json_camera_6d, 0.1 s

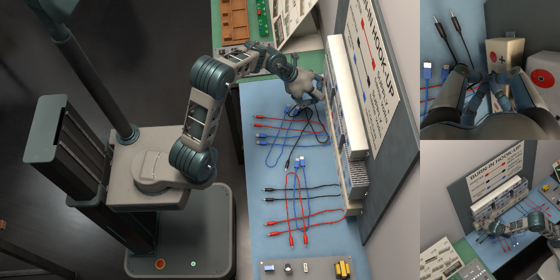R 376 -151 1481, 70 38 61, 46 42 -78, 5, tips 0 -15 152, 8 0 150, 0 9 150, -12 0 153. Base. Camera 1377, -16 -47 -87
{"arm": {"position": [0.376, -0.151, 1.481], "rotation": [0.553, -0.824, -0.123, 0.455, 0.423, -0.784], "gripper": 0.005, "thumb": [0.000, -0.015, 0.152], "index": [0.008, 0.000, 0.150], "middle": [0.000, 0.009, 0.150], "ring": [-0.012, 0.000, 0.153]}, "base": [0.000, 0.000, 0.000]}

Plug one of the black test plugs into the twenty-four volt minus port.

{"arm": {"position": [0.379, -0.152, 1.480], "rotation": [0.549, -0.826, -0.130, 0.449, 0.423, -0.787], "gripper": 0.000, "thumb": [0.000, 0.003, 0.141], "index": [-0.016, 0.000, 0.130], "middle": [0.000, -0.015, 0.130], "ring": [0.018, 0.000, 0.128]}, "base": [0.000, 0.000, 0.000]}
